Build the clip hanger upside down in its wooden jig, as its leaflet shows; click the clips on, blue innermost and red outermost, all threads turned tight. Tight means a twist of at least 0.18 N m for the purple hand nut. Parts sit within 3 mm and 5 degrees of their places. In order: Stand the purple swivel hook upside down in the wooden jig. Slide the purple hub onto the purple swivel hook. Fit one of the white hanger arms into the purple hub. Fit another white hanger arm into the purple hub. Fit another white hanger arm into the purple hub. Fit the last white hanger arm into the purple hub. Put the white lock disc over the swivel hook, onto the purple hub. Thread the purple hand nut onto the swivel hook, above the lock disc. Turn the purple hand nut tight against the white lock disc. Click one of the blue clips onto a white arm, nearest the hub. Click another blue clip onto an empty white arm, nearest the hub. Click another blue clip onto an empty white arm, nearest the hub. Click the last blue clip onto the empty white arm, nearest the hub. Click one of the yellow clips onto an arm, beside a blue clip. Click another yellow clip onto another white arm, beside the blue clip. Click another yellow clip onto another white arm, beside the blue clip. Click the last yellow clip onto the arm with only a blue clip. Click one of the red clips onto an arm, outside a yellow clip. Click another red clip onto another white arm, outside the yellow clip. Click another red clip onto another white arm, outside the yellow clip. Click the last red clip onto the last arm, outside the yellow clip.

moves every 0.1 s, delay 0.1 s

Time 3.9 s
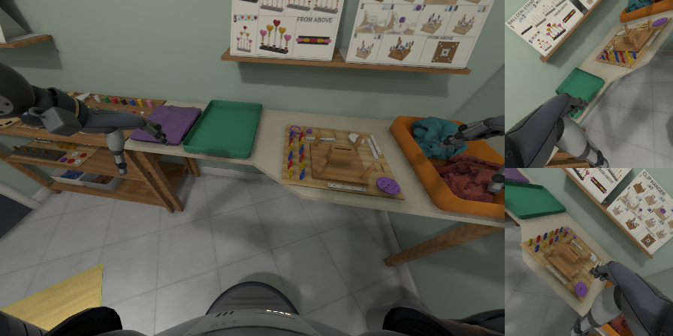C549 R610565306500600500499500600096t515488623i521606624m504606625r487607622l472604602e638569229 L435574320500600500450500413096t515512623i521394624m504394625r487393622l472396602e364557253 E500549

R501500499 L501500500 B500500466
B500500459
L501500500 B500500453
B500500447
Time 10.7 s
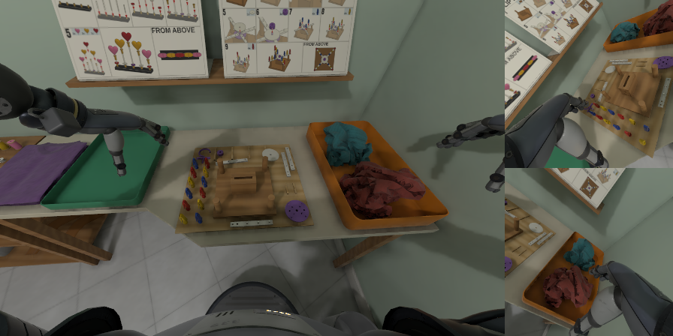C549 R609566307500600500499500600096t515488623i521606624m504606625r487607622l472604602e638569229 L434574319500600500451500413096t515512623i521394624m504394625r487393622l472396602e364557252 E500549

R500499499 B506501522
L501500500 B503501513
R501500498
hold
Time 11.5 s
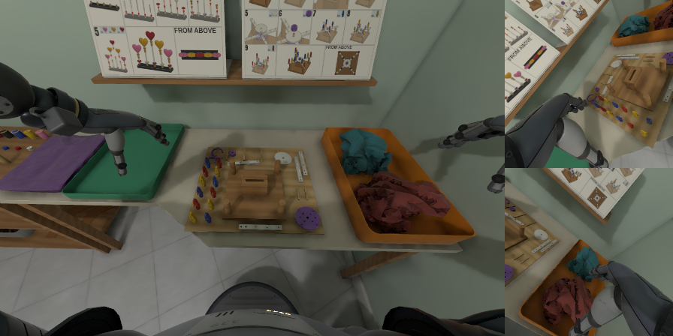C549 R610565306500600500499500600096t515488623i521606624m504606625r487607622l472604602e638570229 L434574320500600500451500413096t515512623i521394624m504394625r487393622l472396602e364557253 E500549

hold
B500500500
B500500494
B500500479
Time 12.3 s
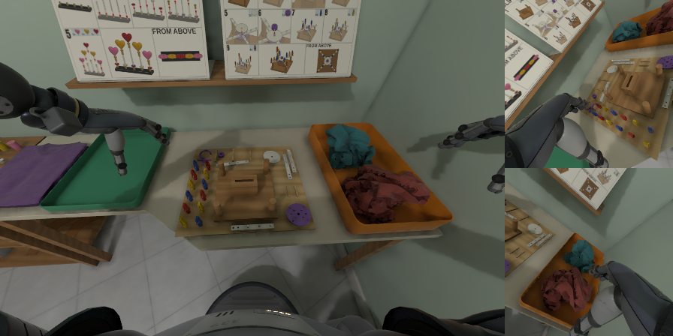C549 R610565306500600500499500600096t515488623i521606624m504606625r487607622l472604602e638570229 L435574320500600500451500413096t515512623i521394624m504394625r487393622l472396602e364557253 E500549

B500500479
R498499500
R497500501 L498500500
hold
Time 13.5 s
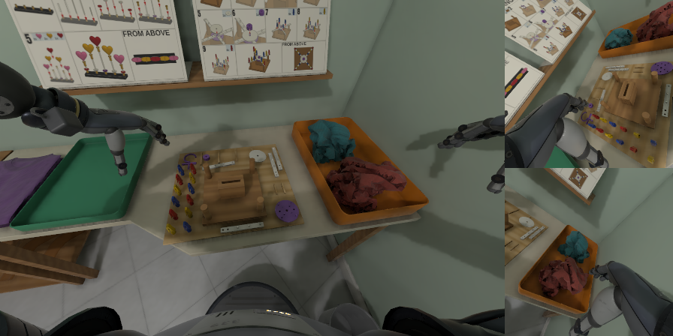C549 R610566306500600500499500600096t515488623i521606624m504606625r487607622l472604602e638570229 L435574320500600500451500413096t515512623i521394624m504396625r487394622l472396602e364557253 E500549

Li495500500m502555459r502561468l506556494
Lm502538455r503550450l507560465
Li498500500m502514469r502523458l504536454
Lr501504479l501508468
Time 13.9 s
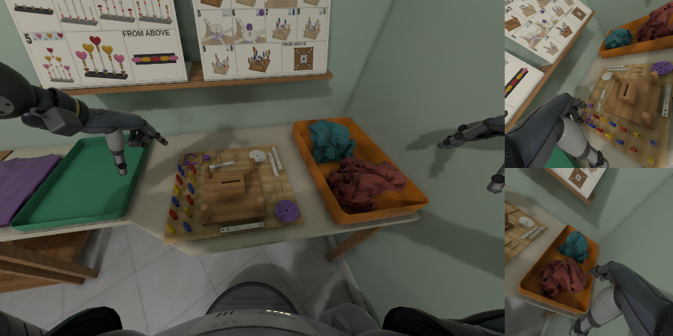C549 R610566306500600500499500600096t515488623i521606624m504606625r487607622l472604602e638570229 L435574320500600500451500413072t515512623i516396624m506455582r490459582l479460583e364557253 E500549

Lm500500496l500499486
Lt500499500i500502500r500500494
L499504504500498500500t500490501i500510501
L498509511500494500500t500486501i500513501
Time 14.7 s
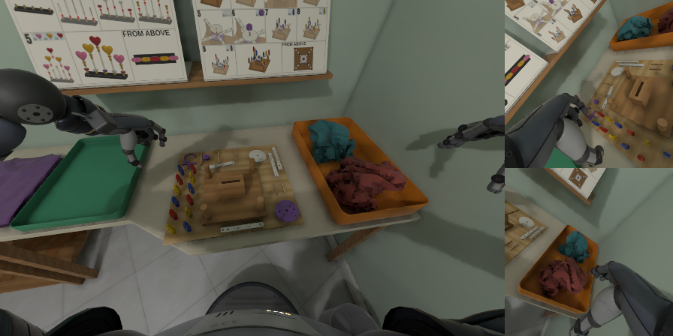C549 R610566306500600500499500600096t515488623i521606624m504606625r487607622l472604602e638570229 L433582329500600500466500406040t515492620i516418615m506456575r490460566l478461560e365560257 E500549

L495524530501483500500t501489489i501510495
L495525530501483501500t501489495i501509499
L495525531500483501500t501491498i502510500
L495524531500483500500t501491500i501505500
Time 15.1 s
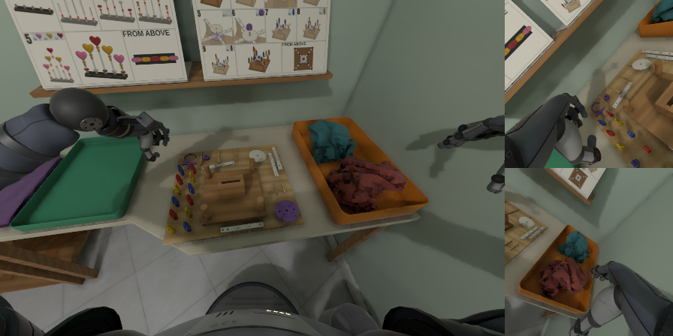C549 R610566306500600500499500600096t515488623i521606624m504606625r487607622l472604602e638570229 L431592342500600500491500400019t517478606i517431608m506456575r490460566l478461560e369565265 E500549

L495524530501484500500i501504500
L495524530501484501500t500501500i500501499l500500499
L495525530500483501500t500499498i501509497m500500498r500499498l501499498
L495525531501483500500t500499500i500501500m500501500r500499500l501500500e517510521
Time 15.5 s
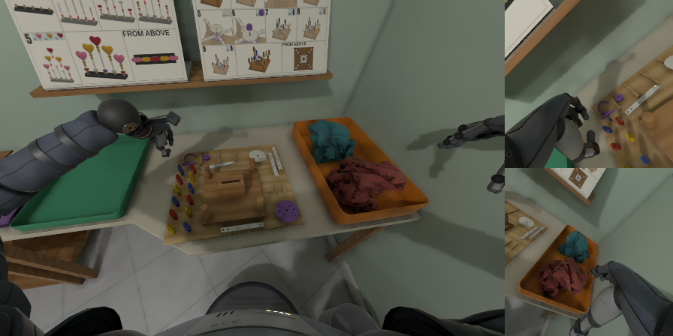C549 R610566306500600500499500600096t515488623i521606624m504606625r487607622l472604602e638570229 L428603355500600499516499401012t517473607i518436607m506456574r490460566l478461560e375571274 E500549

L495524531501483500500t500497500
L495523531501483500500t500500501m500500501r500500501l500500501
L496524530500484501500t500499500
L495525530500486501500
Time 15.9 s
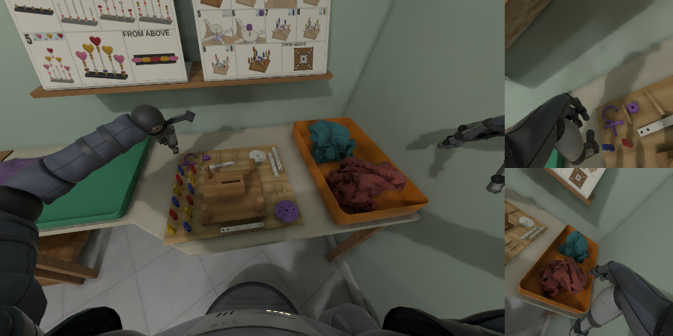C549 R610566306500600500499500600096t515488623i521606624m504606625r487607622l472604602e638570229 L426614369501600500540500408009t517471606i518436608m506457574r490460566l479461560e382576283 E500549

L495524531501490500500
L495523532501494500500
L495524529
L496525526501499500500
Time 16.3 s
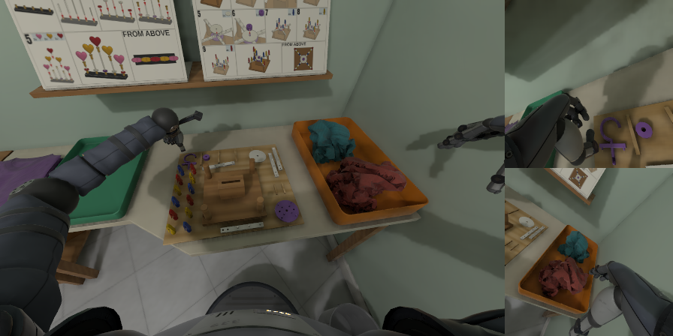C549 R610566306500600500499500600096t515488623i521606624m504606625r487607622l472604602e638570229 L424624382500600500552500415008t517470606i518436608m506457574r490460566l479461560e392580291 E500549

L498524517e513506508
L499521507e506504503
L499513502
hold
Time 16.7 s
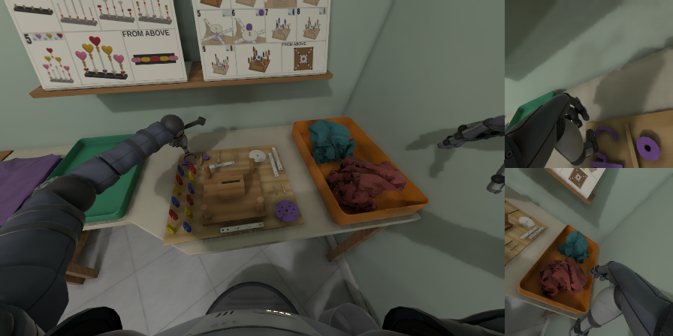C549 R610566306500600500499500600096t515488623i521606624m504606625r487607622l472604602e638570229 L423634388500600500552500415008t517470606i518436608m506457574r490460566l479461560e398583295 E500549

hold
hold
L500510500
L500518500499500500500
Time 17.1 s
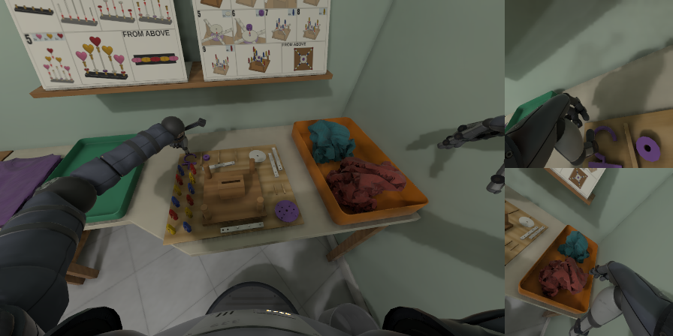C549 R610566306500600500499500600096t515488623i521606624m504606625r487607622l472604602e638570229 L423635389500600501552500415008t517470606i518436608m506457574r490460566l479461560e398583295 E500549

L501514500
hold
hold
hold
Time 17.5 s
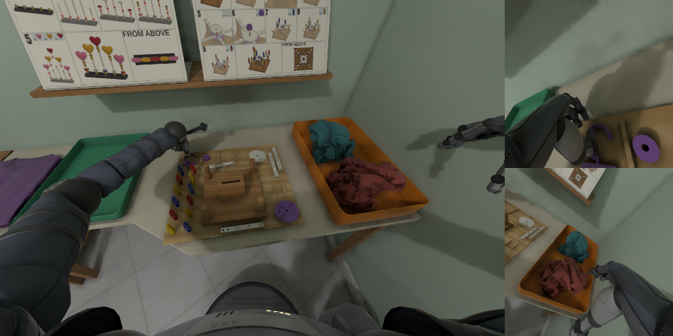C549 R610566306500600500499500600096t515488623i521606624m504606625r487607622l472604602e638570229 L423640388500600499552499415008t517470606i518436608m506457574r490460566l479461560e400585295 E500549

hold
hold
L500502500
L500504500
L500506500
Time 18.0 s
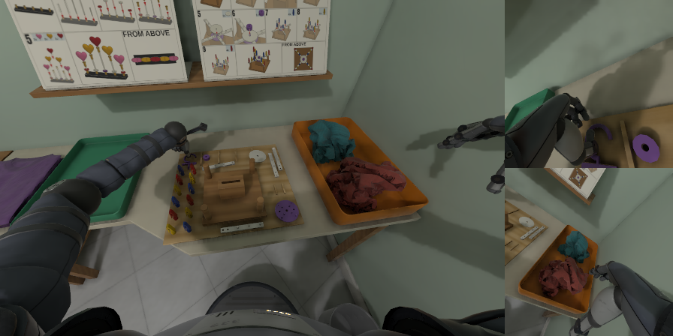C549 R610566306500600500499500600096t515488623i521606624m504606625r487607622l472604602e638570229 L423640388500600499552499415008t517470606i518436608m506457574r490460566l479461560e399586295 E500549

L500506500
L500506500
L499506500
L499506500
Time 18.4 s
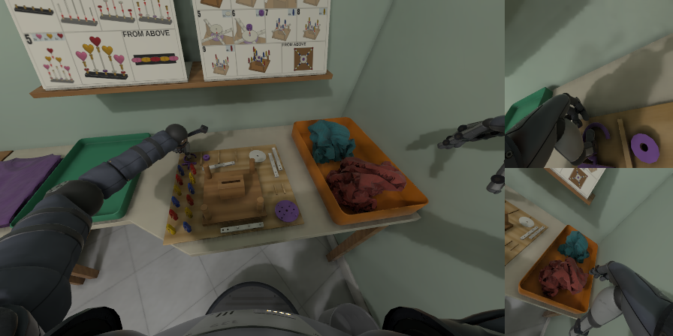C549 R610566306500600500499500600096t515488623i521606624m504606625r487607622l472604602e638570229 L423643389500600500552499415008t517470606i518436608m506457574r490460566l479461560e400587295 E500549

L500505500
L501505500501500501500
L501506499
L500500500500500500500i499500501
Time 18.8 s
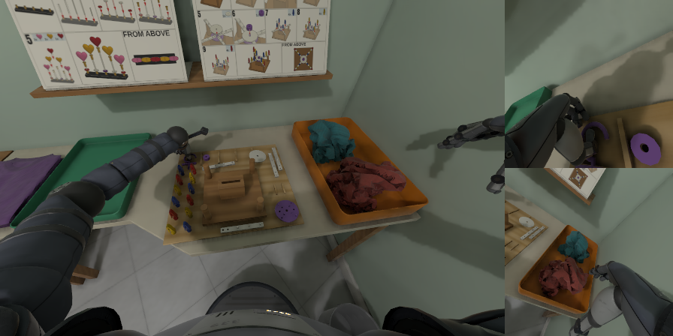C549 R610566306500600500499500600096t515488623i521606624m504606625r487607622l472604602e638570229 L423645389499600501553501415008t517470606i518436607m506457574r490460566l479461560e401588295 E500549

L500500500
hold
hold
hold
hold
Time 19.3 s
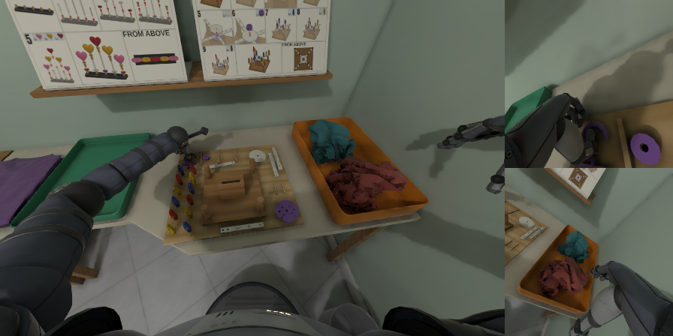C549 R610566306500600500499500600096t515488623i521606624m504606625r487607622l472604602e638570229 L423644389500600500553501415008t517470606i518437608m506457574r490460566l479461560e400588295 E500549

Lt500498500i500502500
Lt500495500i500505500
hold
Li500505500
Li500505500
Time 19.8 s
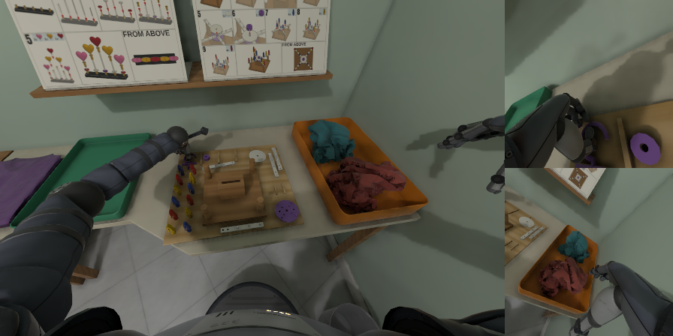C549 R610566306500600500499500600096t515488623i521606624m504606625r487607622l472604602e638570229 L423644389499600500553501415002t517465606i518440608m506457574r490460566l479461560e400588295 E500549

Lt500499500
Lt500498500i500505500
Lt500497500
Lt500501500i500501500
L500501499t501498498i501502498m500500498r500500498l500500498
Lt501497497i501503497m500500497r500500497
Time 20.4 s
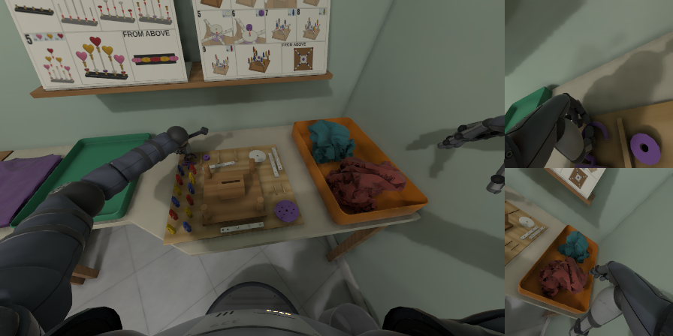C549 R610566306500600500499500600096t515488623i521606624m504606625r487607622l472604602e638570229 L423644389500600500553501415000t517464607i519445608m506457574r490460566l479461560e400588295 E500549

L500496500m500500497r500500497l501500497
L500490500t500496499i500504499m500500497r500500497
L500486500m500500497r500500497l501499497
L500486500m500500497r500500497
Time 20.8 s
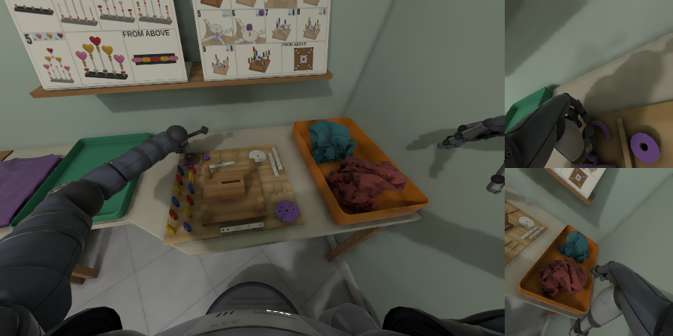C549 R610566306500600500499500600096t515488623i521606624m504606625r487607622l472604602e638570229 L423643388499600500552500415000t518464605i519445607m506457571r490460563l479461557e400587294 E500549

L500486500t500495498i501505498m500500497r500500497l500500498
L499486500m500500497r500499497l500500498
L500485501500506500500
L502485501500513500500m500500497r500499498l500499498
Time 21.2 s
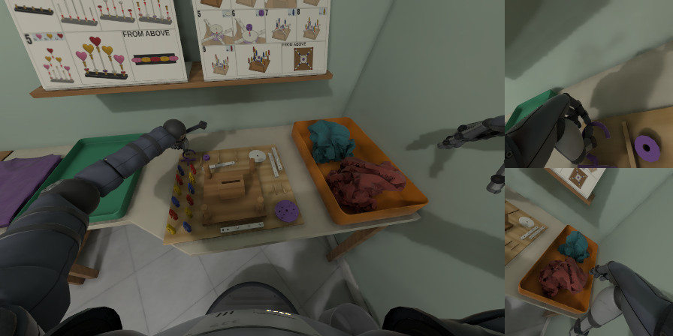C549 R610566306500600500499500600096t515488623i521606624m504606625r487607622l472604602e638570229 L423637388500600500553501415000t518463606i519446608m506456567r490460559l479460554e399585295 E500549

L504491501499523500500
L505498501499531500500
L506501502500535499500m500499499r499499499l500499499
L506502502500536499500e492494496
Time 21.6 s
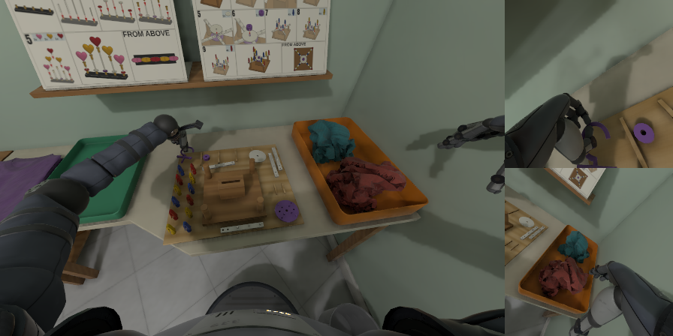C549 R610566306500600500499500600096t515488623i521606624m504606625r487607622l472604602e638570229 L424633389499600499523500403000t518463606i519446608m506456564r490459557l478459552e395583293 E500549

L506502502500537500500
L506502502500536500500m500499499r500499499
L505508501500527499500
L502517501500516499500
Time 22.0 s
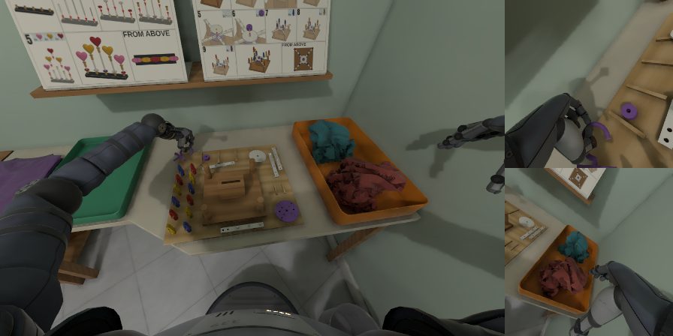C549 R610566306500600500499500600096t515488623i521606624m504606625r487607622l472604602e638570229 L427634390499600499469499405000t518463606i519446608m506455563r490458556l478458551e394581292 E500549

L501516500500508500500
hold
hold
hold
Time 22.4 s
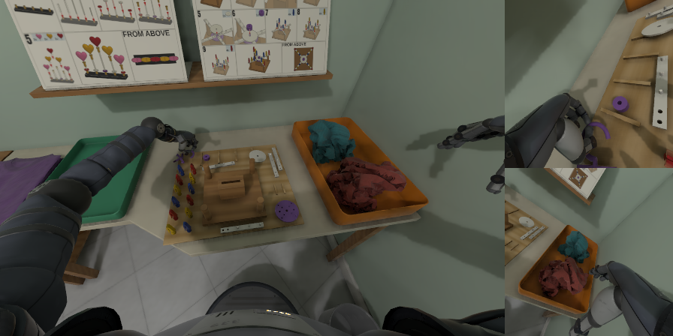C549 R610566306500600500499500600096t515488623i521606624m504606625r487607622l472604602e638570228 L428639390499600499455499411000t518463606i519446608m506455562r490457556l478458551e396583293 E500549

L500505500
L499510500
L500512500500499499500
L500510500501499499500
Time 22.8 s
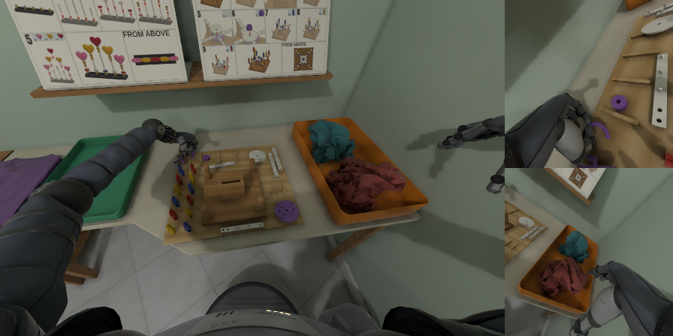C549 R610566306500600500499500600096t515488623i521606624m504606625r487607622l472604602e638570229 L428640390499600499455499411000t518463606i519446608m506455562r490457556l478458551e397584293 E500549

L500506500
hold
hold
hold
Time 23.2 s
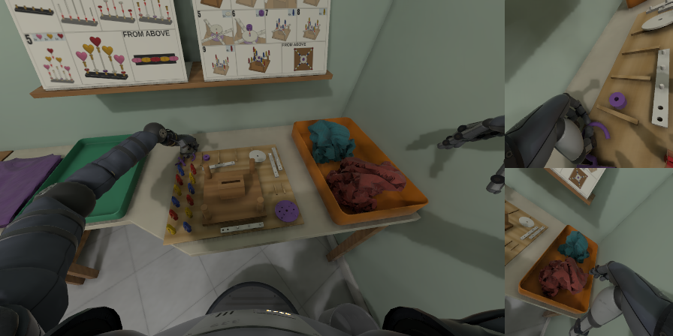C549 R610566306500600500499500600096t515488623i521606624m504606625r487607622l472604602e638570229 L428644390500600500455500410000t518463606i519446608m506455562r490457556l478458551e397586293 E500549

Lt500498499i500503498
Lt501500500i500501500
Lt500502500i500498500
Lt500503500i500497500
Lt500504501i500496500
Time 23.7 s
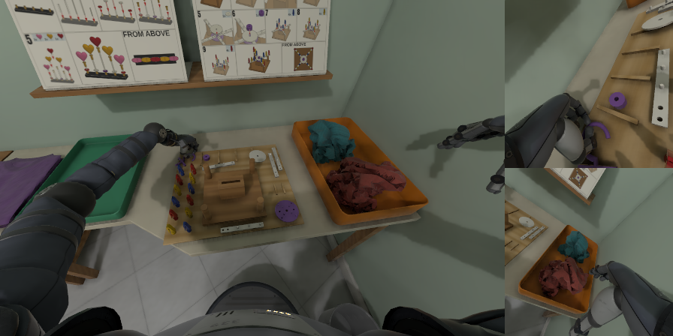C549 R610566306500600500499500600096t515488623i521606624m504606625r487607622l472604602e638570229 L428644390500600500455500410000t518464607i519445608m506455562r490457556l478458551e397586293 E500549

Lt500509500i499489500m500501504r500500503l501502502
Li499490500m500502507r500501504l501502503
Lm500501508r500502507l500502506
Lm500500507
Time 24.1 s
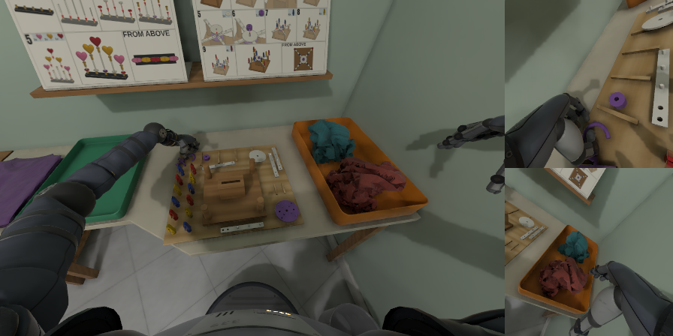C549 R610566306500600500499500600096t515488623i521606624m504606625r487607622l472604602e638570229 L428644390500600500455500410012t518472607i518435608m506456566r490458558l479460553e397586293 E500549

Lr500500503
Lm500500503r500500502l501500502
Lr500500502
L500495500t499500500l501500502
